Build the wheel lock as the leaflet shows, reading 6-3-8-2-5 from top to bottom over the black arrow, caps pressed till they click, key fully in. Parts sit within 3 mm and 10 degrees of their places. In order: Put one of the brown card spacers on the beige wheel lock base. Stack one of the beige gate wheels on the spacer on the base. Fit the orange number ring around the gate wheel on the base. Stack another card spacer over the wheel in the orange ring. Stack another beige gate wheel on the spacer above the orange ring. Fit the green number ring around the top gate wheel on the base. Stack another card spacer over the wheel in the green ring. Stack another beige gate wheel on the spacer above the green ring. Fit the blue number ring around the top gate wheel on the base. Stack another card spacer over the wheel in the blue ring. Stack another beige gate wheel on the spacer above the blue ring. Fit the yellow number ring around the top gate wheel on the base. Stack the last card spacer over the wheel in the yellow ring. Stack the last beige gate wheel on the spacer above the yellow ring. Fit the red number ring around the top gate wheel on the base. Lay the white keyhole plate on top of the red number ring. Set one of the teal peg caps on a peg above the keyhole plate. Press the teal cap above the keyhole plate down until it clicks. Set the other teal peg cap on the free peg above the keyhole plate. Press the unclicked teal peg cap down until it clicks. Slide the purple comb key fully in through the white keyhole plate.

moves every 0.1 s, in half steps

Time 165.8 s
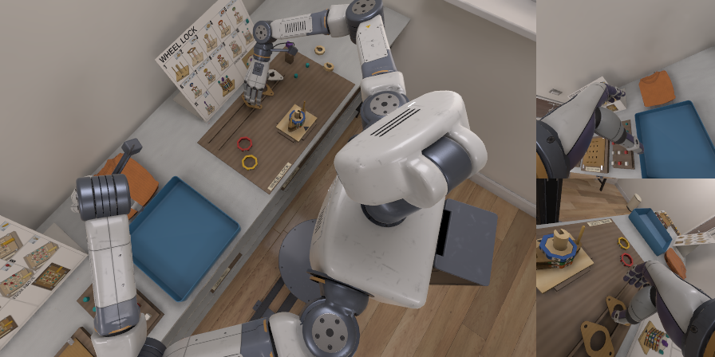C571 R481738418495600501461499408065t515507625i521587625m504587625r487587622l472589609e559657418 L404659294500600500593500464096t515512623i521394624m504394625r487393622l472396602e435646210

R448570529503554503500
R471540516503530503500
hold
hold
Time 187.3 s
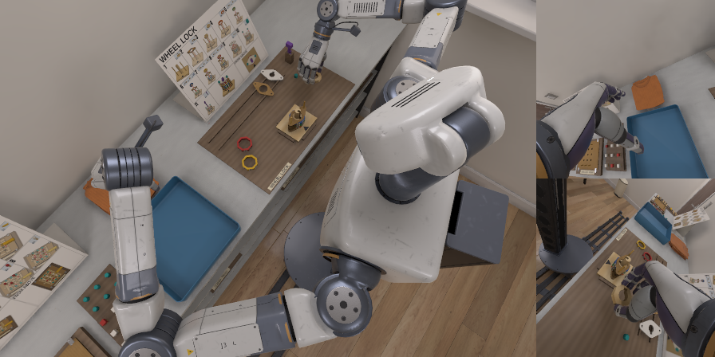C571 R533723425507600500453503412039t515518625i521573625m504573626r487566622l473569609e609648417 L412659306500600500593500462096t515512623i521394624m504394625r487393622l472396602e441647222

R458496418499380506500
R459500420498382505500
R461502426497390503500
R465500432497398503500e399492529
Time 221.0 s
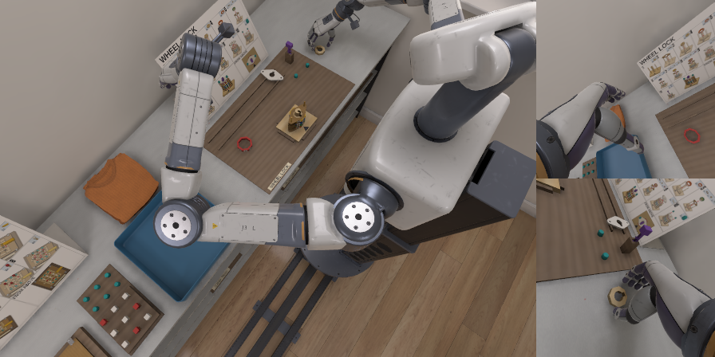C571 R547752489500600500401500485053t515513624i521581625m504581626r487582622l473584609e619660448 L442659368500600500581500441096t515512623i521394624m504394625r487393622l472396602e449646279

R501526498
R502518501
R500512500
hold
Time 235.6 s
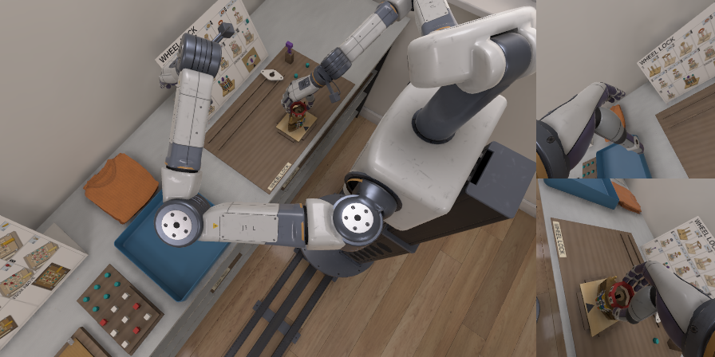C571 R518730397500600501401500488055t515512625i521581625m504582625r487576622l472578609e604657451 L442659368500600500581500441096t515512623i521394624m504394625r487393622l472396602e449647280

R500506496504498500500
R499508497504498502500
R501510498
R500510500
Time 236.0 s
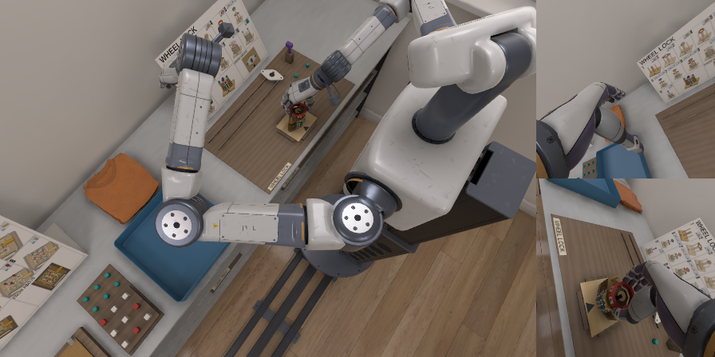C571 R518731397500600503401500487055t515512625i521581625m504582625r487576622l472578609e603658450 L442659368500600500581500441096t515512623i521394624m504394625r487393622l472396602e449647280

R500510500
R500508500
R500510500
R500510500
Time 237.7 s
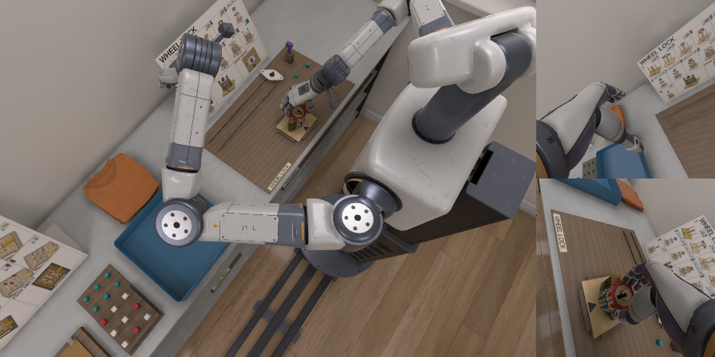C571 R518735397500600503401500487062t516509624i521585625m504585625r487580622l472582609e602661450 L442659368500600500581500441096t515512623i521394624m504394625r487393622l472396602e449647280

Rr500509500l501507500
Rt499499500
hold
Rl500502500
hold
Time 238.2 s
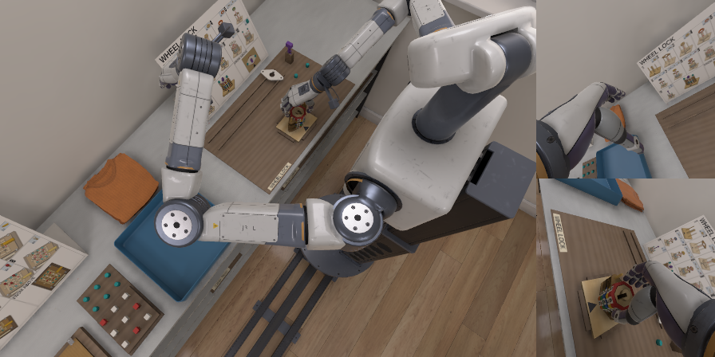C571 R518735397500600503401500487065t515507624i521586625m504587625r487588622l473588609e602661450 L442659368500600500581500441096t515512623i521394624m504394625r487393622l472396602e449647280

R500488500
R500470500
R495450511500494500500
R490440526500486500500e514448504
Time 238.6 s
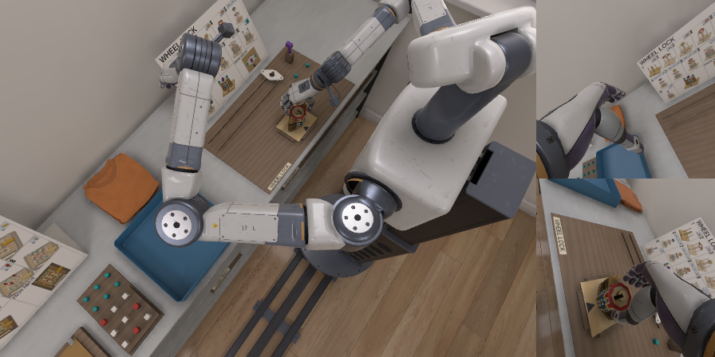C571 R518731397500600503401500486065t515507624i521586625m504587625r487588622l473589609e603658450 L442659368500600500581500441096t515512623i521394624m504394625r487393622l472396602e449647280

R482450551501474498500e517438506
R474472572503464499500e509436504
R468492586502458501500e495442502 Le499500502
R465498589501456503500e487454501 Le499500502
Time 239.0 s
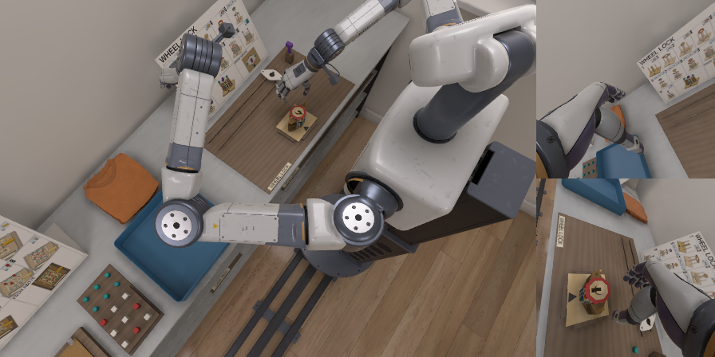C571 R514724409499600504406501466065t515507624i521586625m504587625r487588622l473589609e605647451 L442659368500600500581500441096t515512623i521394624m504394625r487393622l472396602e449647279

R464498587501458503500e487484501
R466500581502458501500e489520500
R466508586502456501500e483556499
R462530599501448503500e465584495
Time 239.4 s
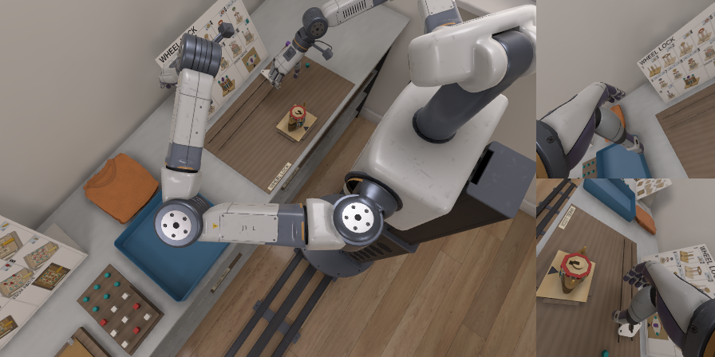C571 R507724425497600505418501442065t515507624i521586625m504587625r487588622l473589609e602648451 L442659368500600500581500441096t515512623i521394624m504394625r487393622l472396602e449647279

R458548613501442503500e439588490
R458568608501444503500
R461576597501450503500
R467578584501458503500
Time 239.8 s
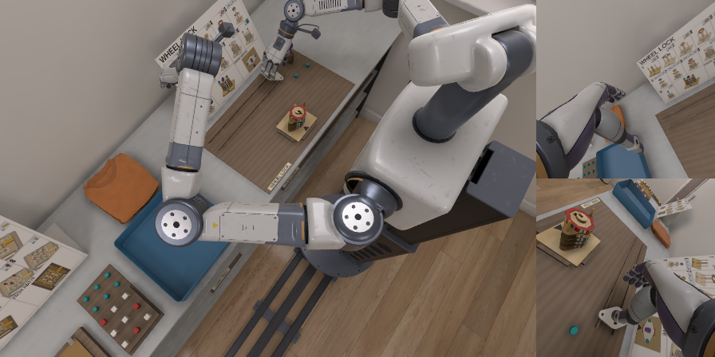C571 R499735445494600503443499418065t515507624i521586625m504587625r487588622l473589609e588663449 L442659369500600500581500441096t515512623i521394624m504394625r487393622l472396602e449647279

R475570570501466503500
R483556552502474501500
R491534531
hold
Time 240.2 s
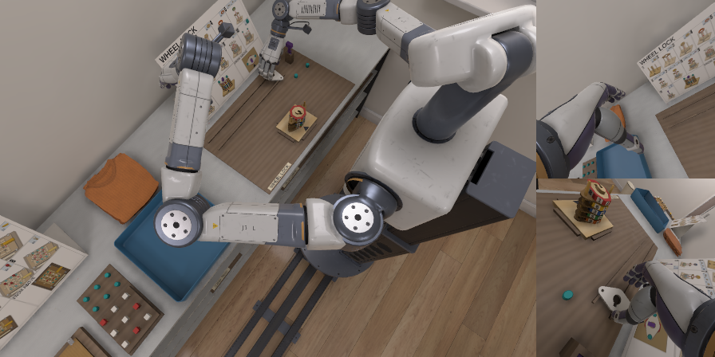C571 R495746455493600501459498409065t515507624i521586625m504587625r487588622l473589609e572671442 L442659368500600500581500441096t515512623i521394624m504394625r487393622l472396602e449647279

hold
R500498500502500501500
hold
hold
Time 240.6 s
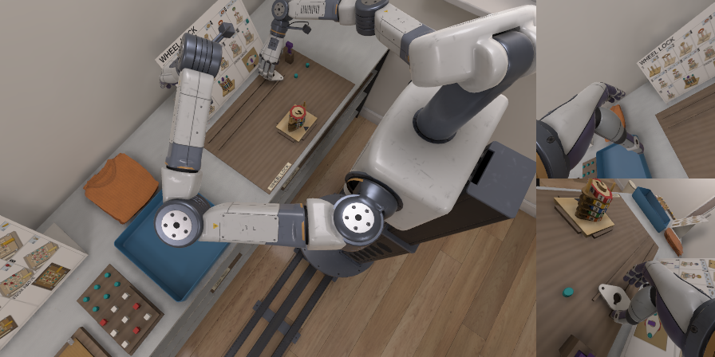C571 R495746455492600502459499409065t515507624i521586625m504587625r487588622l473589609e572671442 L442659368500600500581500441096t515512623i521394624m504394625r487393622l472396602e449647279

hold
R500506500t500501500i500499500r500497500l500498500
R498510499502500501500t500506500i500497500m500498500
R498518499t500502500i500498500m500497500
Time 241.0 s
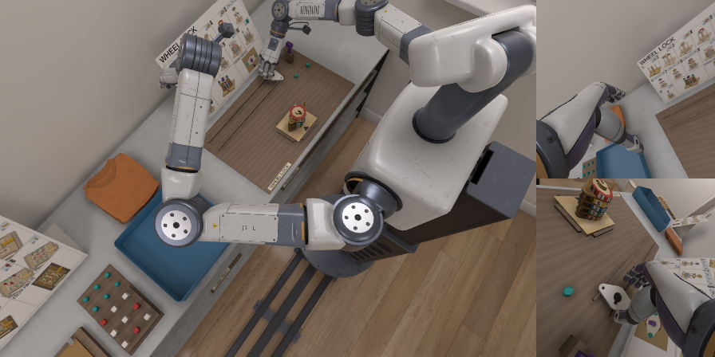C571 R495747455492600502459499409063t515508625i521585625m504587625r487585622l473587609e572672442 L442659368500600500581500441096t515512623i521394624m504394625r487393622l472396602e449647279

R496522498501500503500t500504500i500497500m500498500
R498528499t500499500i501500500m500499500
R497528501i500501500
R499522502i500501500
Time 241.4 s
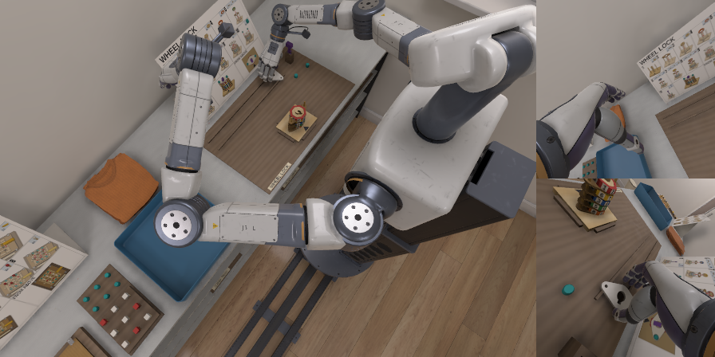C571 R495752455491600503459499409059t515510625i521584625m504585625r487585622l473587609e570675440 L442659368500600500581500441096t515512623i521394624m504394625r487393622l472396602e449647279

R497516501
hold
hold
hold
Ri500495500m500495500r500495500l500495500
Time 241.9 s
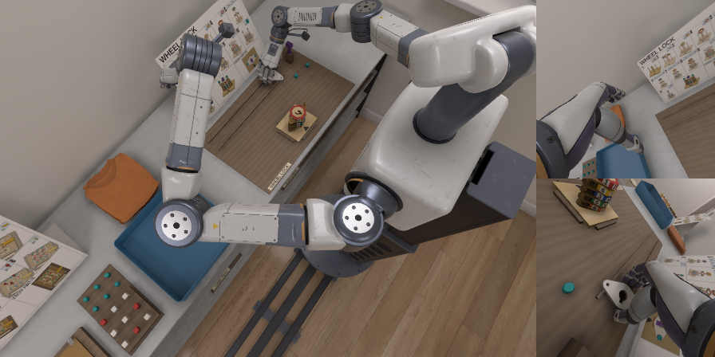C571 R494754455491600503459499409061t515509624i521584625m504585625r487585622l473587609e569676439 L442659368500600500581500441096t515512623i521394624m504394625r487393622l472396602e449647279

hold
Ri500495500m500495500r500495500l500496500
Rt500501500i500499500m500500499r500495500l500495500
Rt500506500i500499500m500500499
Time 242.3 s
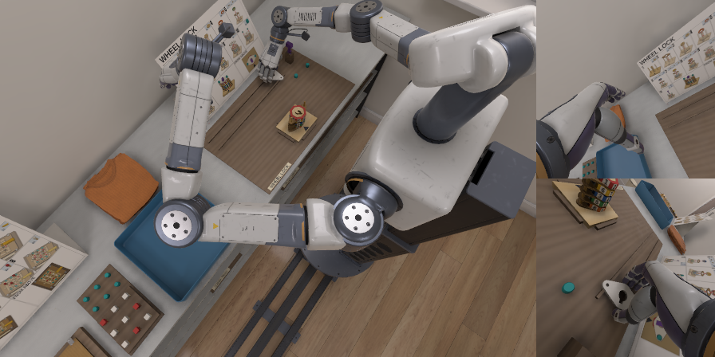C571 R494754455491600503459499409056t515509624i521579625m504579625r487579622l473581609e569676439 L442659368500600500581500441096t515512623i521394624m504394625r487393622l472396602e449647279

Rt500511500i500497500m500499500
Rt500512499i500496500m500498500
Ri500496500
hold
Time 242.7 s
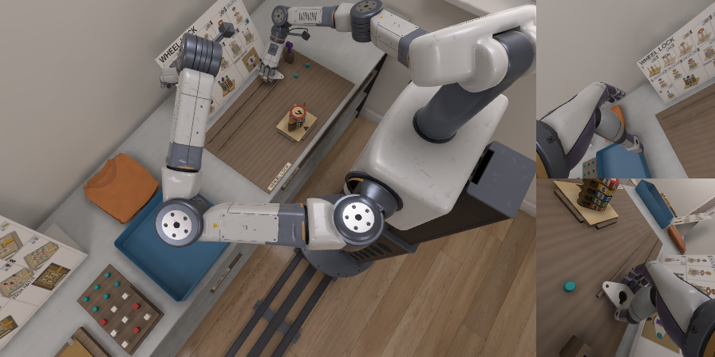C571 R495754456491600504459500409051t515512624i521577625m504578625r487576622l473578609e569675439 L442659368500600500581500441096t515512623i521394624m504394625r487393622l472396602e449647279

hold
hold
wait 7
R498482495e508484508
R500460491498502499500
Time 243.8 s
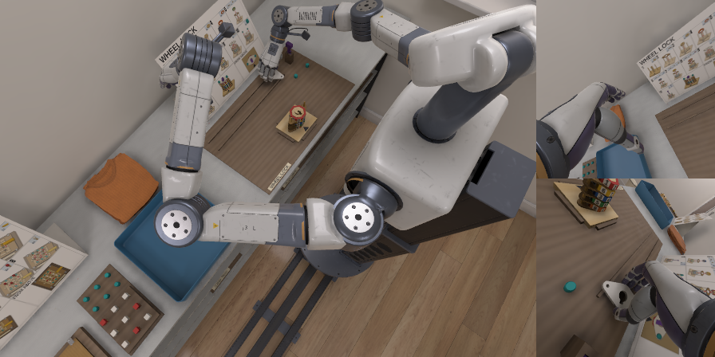C571 R494752455491600503459499409049t515514624i521578626m504578625r487576622l473578609e569675440 L442659368500600500581500441096t515512623i521394624m504394625r487393622l472396602e449647279

R504426482500514500500t500513499i500494499m500495500r500495500l500496500
R514408469500528500500i500490499l500495500
R522400451500546500500t501510499e617432548
R529408436500558500500i499489499r500498500l500498500
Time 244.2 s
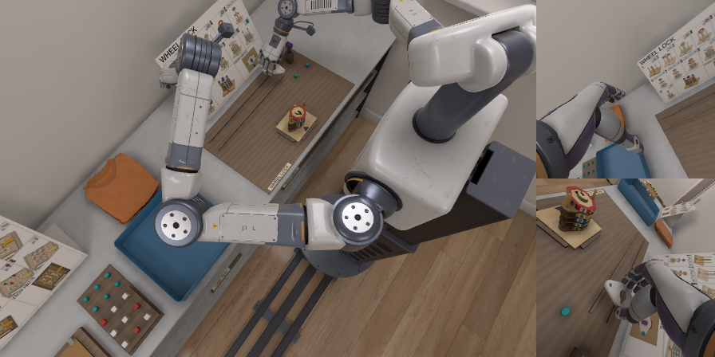C571 R497736449493600506441500419046t515515624i522578626m504575625r487571622l473573609e583665447 L442659368500600500581500441096t515512623i521394624m504394625r487393622l472396602e449647279

R527426429499564502500i499492499
R525454430497560501500t502508499i499493499m500499500e577444515
R523476434497556501500t502506500i499494499e553448508
R522488440498552499500t501505500i500495499
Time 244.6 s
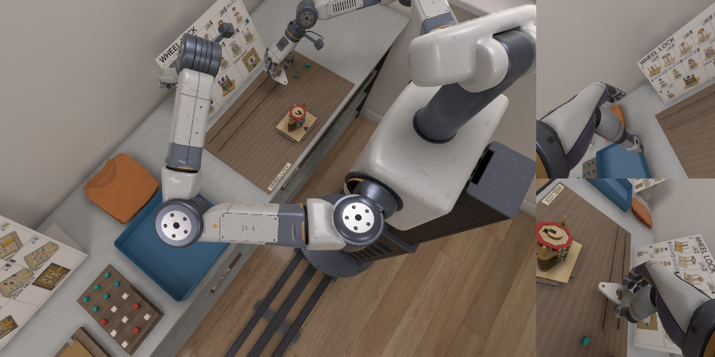C571 R502727437495600508415500447040t516519624i521573625m504575625r487571622l473573609e599654451 L442659368500600500581500441096t515512623i521394624m504394625r487393622l472396602e449647279

R522492442497550501500t500504500i500499500m500500499r500506500l500506500
R522494442497552501500t499497500i500504500m500502500e529494500
R521498444498550499500e525522498
R514498464500534500500e514522498
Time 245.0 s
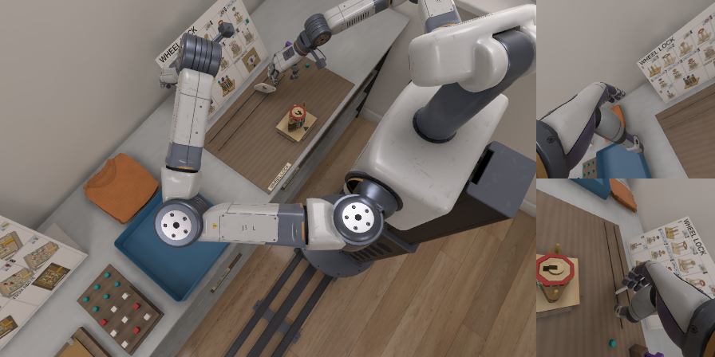C571 R506726426498600508403500477043t515518624i521576625m504576625r487576622l473578609e605651451 L442659368500600500581500441096t515512623i521394624m504394625r487393622l472396602e449647279

R504500486e507514499
hold
hold
hold
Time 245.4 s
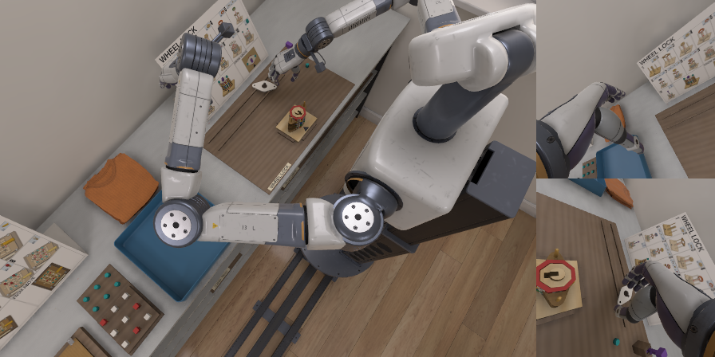C571 R506726425498600509402500479044t515517624i521576625m504576625r487577622l473578609e606653451 L442659368500600500581500441096t515512623i521394624m504394625r487393622l472396602e449647279

hold
Ri500501501
R500500500t499495501i499507502m500493497r500497499
Rt500486502i498513502m501476482r501481490l502489498
Rt500478500i496522499m501471466r502467471l504471487
Rt501481499i496521497m502478457r502470454l506463466
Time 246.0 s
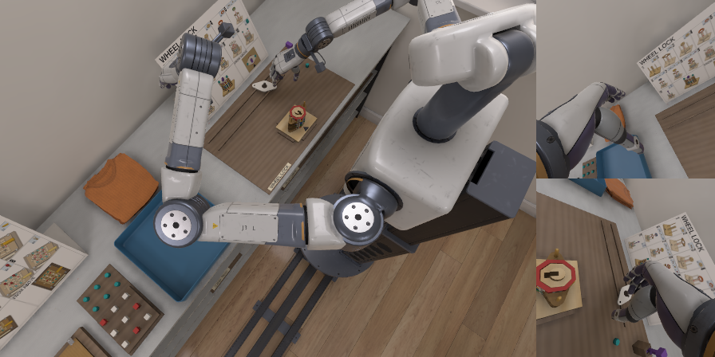C571 R506726425498600509402500479054t515503626i519591627m505552606r488555609l475564606e606653451 L442659368500600500581500441096t515512623i521394624m504394625r487393622l472396602e449647279

Rt501486498i497514497m501490472r502484460l504474457
Rt500491498i498506498m501499487r501496479l501491467
Rm500500495l500500484
Rm500500496r500501495
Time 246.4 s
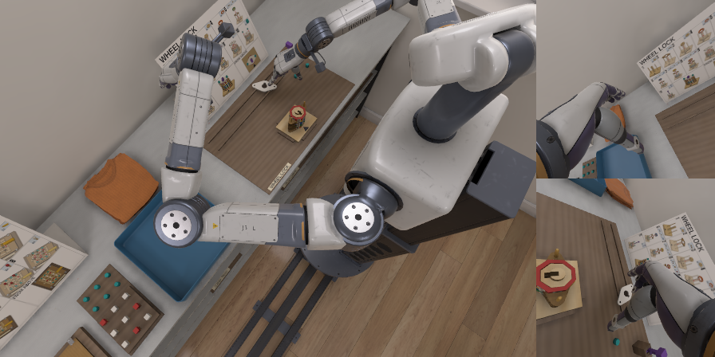C571 R506726425498600509402500479071t515489623i515604624m506544577r490539571l478539562e606653451 L442659368500600500581500441096t515512623i521394624m504394625r487393622l472396602e449647279

R497500501500504500500t500510501i500491501l501500498
R494500504500516500500t500511501i500488501m500500499
R487500510498532499500t500513500i500487499
R479500517497554501500t500510496i500489491
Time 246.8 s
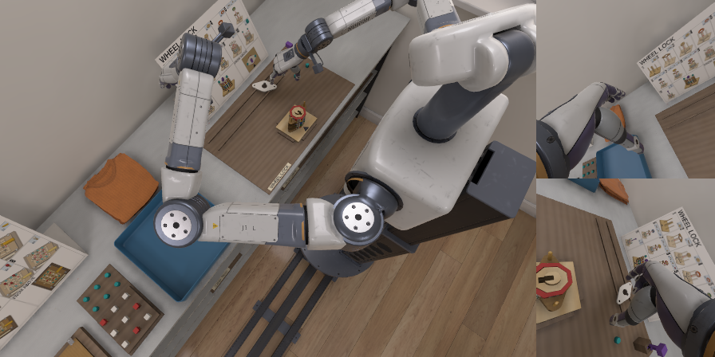C571 R505726426499600509401500489053t515500624i515592625m506544574r490540567l479539560e605654451 L442659368500600500581500441096t515512623i521394624m504394625r487393622l472396602e449647279

R471500522496574500500t500511490i500490488
R465500528495594502500t500506492i500496492
R459500532497608503500i500497494e423532492
R455502537497618503500t500503495i500500499e404532485
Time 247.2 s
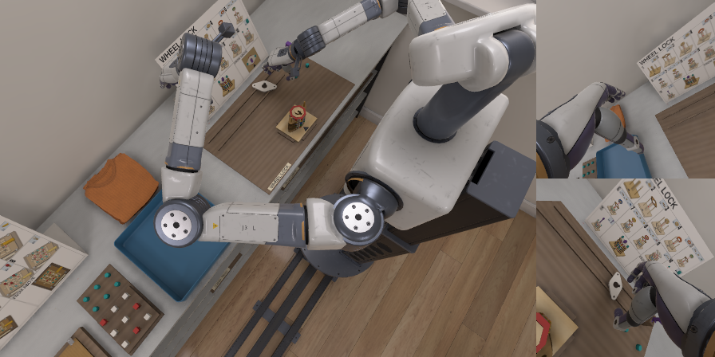C571 R499727431502600504410500543038t516510616i515582614m506544574r490540566l479539560e596660450 L442659368500600500581500441096t515512623i521394624m504394625r487393622l472396602e449647279

R452516538498620504500t499505498i500497499m500500499r500500499l500500499e390536477
R455544537498618504500t500503496i500501500m501500500l500501500e387550465
R459576532498612504500t500502501i500497499m500500499l500500499e390564453
R465598530498600504500t500504500i500495498m500500497r500500497l500500498e398570444
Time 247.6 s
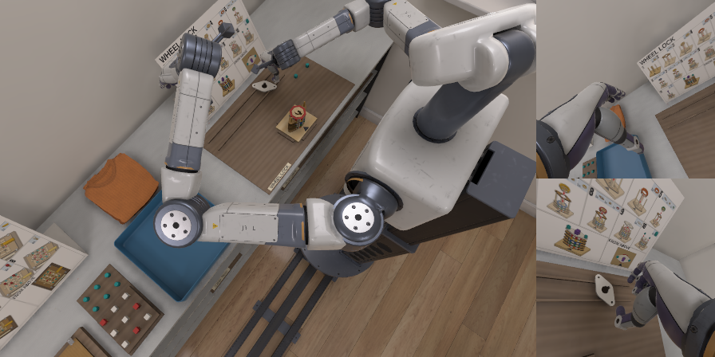C571 R491733438502600500463500593034t515514612i515580613m507544574r490540566l479539559e576668444 L442659368500600500581500441096t515512623i521394624m504394625r487393622l472396602e449647279

R472604525501584503500t500499499i500501500m500500501r500500501l500500501e415570440
R481590518502560501500t500501498i500499500m500500501r500500501l500500501e438556448
R489564510502538501500t500497497i500503499m500500502e458538462
R493532506502520501500
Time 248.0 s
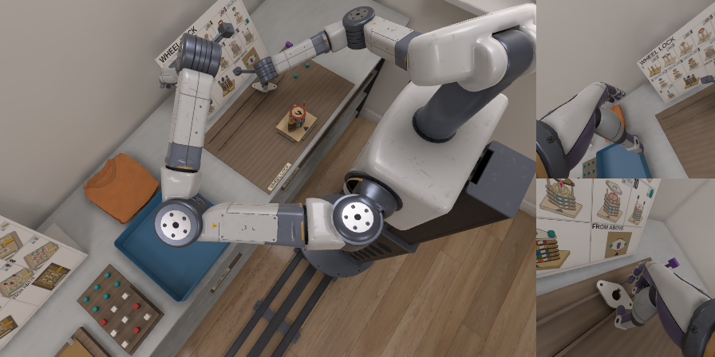C571 R487750441500600500506500600032t515515611i515579612m506544574r490540566l479539559e563679435 L442659368500600500581500441096t515512623i521394624m504394625r487393622l472396602e449647279

hold
R500500500
hold
hold
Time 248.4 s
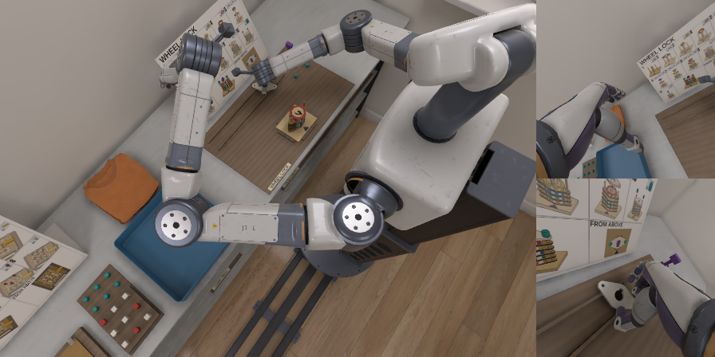C571 R486751442500600501509499600034t515513610i515580611m506544574r490540566l478539559e562680434 L442659368500600500581500441096t515512623i521394624m504394625r487393622l472396602e449647279

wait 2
R500502500
R498506499497500501500
R496510498
R496510498
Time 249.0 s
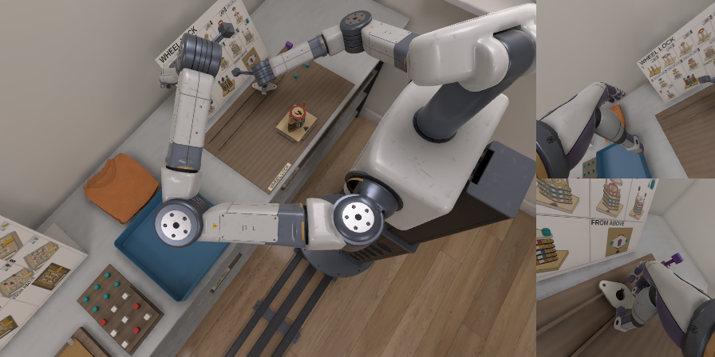C571 R486752441500600499510501600034t515513610i515580611m506544574r490540566l478539559e562680433 L442659368500600500581500441096t515512623i521394624m504394625r487393622l472396602e449647279

R498512499
R500512500
R500512500
R500512500
